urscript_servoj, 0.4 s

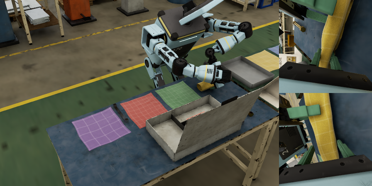R joints 112 6 -88 55 120 -110 -33, 481 -24 47, -70 9 -71, 71 0 -70, 75. L joints 134 24 -122 134 34 -80 32, 467 76 34, 70 -10 -70, -70 2 -71, 28. Torso joints 341. Base. Camera 1695 -1349 1272, -68 41 -61, 52 85 -1
servoj([1.9591, 0.1020, -1.5283, 0.9622, 2.1017, -1.9146, -0.5705]) # right
rq_move(80) # right
servoj([2.3339, 0.4115, -2.1251, 2.3448, 0.5915, -1.3879, 0.5624]) # left
rq_move(189) # left
set_torso([0.341])
set_base([0.000, 0.000, 0.0000])

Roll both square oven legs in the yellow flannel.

servoj([1.9698, 0.1103, -1.5567, 0.9836, 2.1263, -1.8930, -0.5672]) # right
servoj([2.3363, 0.4116, -2.1230, 2.3405, 0.6004, -1.3859, 0.5593]) # left
rq_move(212) # left
set_torso([0.340])
